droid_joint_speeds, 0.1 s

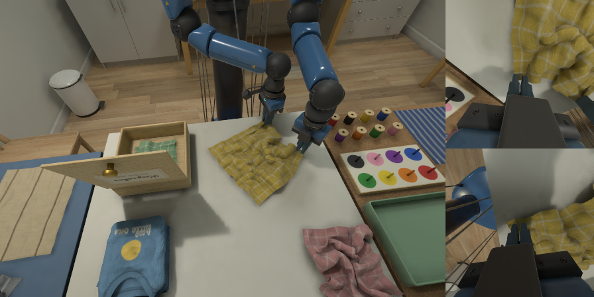R joints -53 4 82 0 -87 -47, 305 88 34, 0 0 -100, 98 17 0, 7. L joints -7 3 84 0 -87 -43, 450 172 35, 0 0 -100, -77 -64 0, 8. Torso joints 789. Base. Camera 824 -124 609, -58 4 -81, 12 99 -4

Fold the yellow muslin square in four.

[-0.04, 0.03, -0.19, 0.00, 0.16, -0.22, 0.91, 0.00, 0.02, -0.18, 0.00, 0.16, 0.00, 0.91, 0.000, 0.000, 0.000, 0.00]
